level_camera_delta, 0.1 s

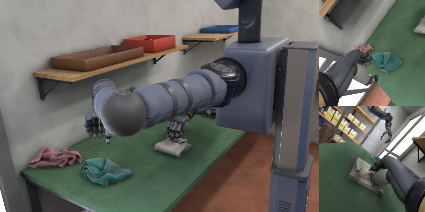R 52 612 1304, -30 82 -48, -43 -57 -70, 0, tips 11 48 120, 20 61 127, 2 62 128, -13 53 122, -28 54 109. L -216 434 976, 0 100 0, 51 0 -86, 41, tips 15 -19 124, 21 -75 125, 4 -75 125, -13 -75 122, -28 -78 109. Base. Camera 647, -2 32 95, 100 5 0

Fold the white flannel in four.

R502502504508500496509t504485504i502498498m502497497r500507499l500507500 L500500500t500500500i500500500m500500500r500500500l500500500 B500500500
